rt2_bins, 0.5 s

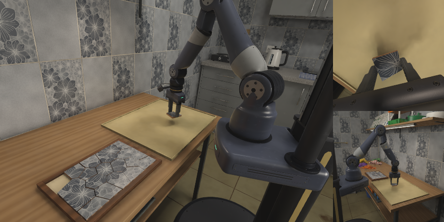R 375 -244 66, 0 -1 -100, 68 -73 0, 55. Base. Camera 277 659 479, 14 -90 -41, -98 -19 8

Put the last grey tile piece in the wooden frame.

0 170 210 130 128 127 84 141 128 128 128
